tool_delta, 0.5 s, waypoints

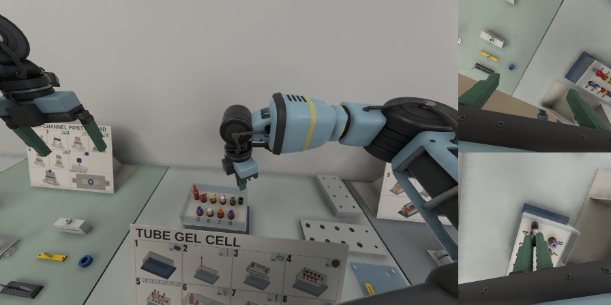R 38 361 318, 10 99 5, 40 0 -92, 7. L -366 207 293, 0 100 0, 99 0 17, 110. Base. Camera 1406, 0 60 80, 100 0 0

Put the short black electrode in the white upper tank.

R500500508500500500494 L500501499 B500500500
